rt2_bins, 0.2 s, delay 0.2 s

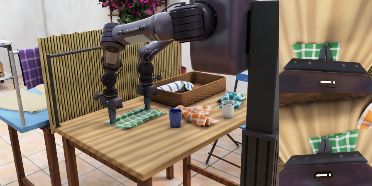R 552 -154 17, 0 1 -100, -99 13 1, 2. L 574 86 16, 0 0 -100, 99 -14 0, 2. Camera -448 1068 583, 62 -72 -29, -77 -64 -5

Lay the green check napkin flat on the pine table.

0 129 128 128 127 127 128 227 128 128 128 128 128 130 227
